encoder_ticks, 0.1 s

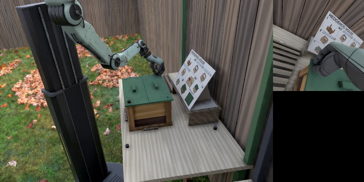R joints -99 32 63 -34 -81 70, 86 659 213, 0 1 -100, 86 50 0, 8, tips 21 38 149, 31 62 149, 7 68 149, -13 51 68. Torso joints 825. Base. Camera 944 -545 897, -59 64 -49, 77 63 -9
925,2407,2765,1656,1130,2845,8,21,38,149,31,62,149,7,68,149,-13,51,68,825,0,0,2048

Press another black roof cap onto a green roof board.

928,2413,2728,1654,1153,2858,0,25,80,130,26,46,141,7,48,139,-13,51,68,825,0,0,2048
